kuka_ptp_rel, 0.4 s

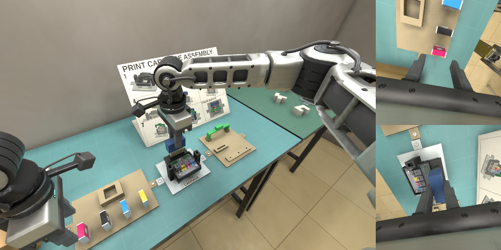R joints 93 28 -96 96 -88 86 -37, 450 -90 105, 0 -1 -100, 97 25 0, 22. L joints 106 52 -113 136 -91 76 8, 300 170 90, 0 0 -100, -96 -27 0, 50. Torso joints 418. Base. Camera 121 -26 450, 73 -23 -65, -30 -95 0

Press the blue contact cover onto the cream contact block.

R: PTP_REL {A1 -1.18, A2 -0.33, A3 -0.75, A4 -0.37, A5 -1.16, A6 -0.97, A7 -0.58}
R: GRIP(0.0)
